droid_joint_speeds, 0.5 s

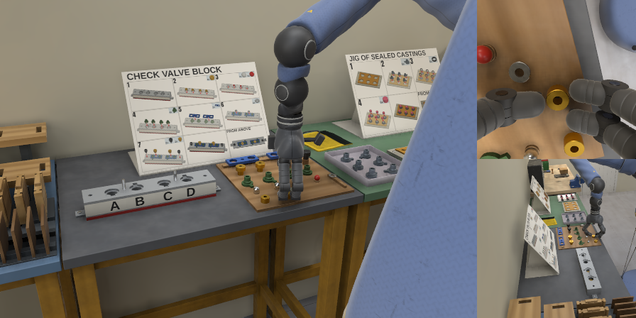R joints 116 39 -124 136 -65 2 46, 532 -184 20, 0 -1 -100, -72 69 -1, 20, tips 0 -22 159, 15 20 160, -15 20 160. Torso joints 638. Camera -52 579 520, 65 -65 -39, -71 -70 0

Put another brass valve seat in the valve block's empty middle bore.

[0.00, 0.00, 0.00, 0.00, 0.00, 0.00, 0.00, 0.96, 0.000, 0.015, 0.000, 0.000, -0.015, 0.000, 0.000, -0.015, 0.000, 0.000]
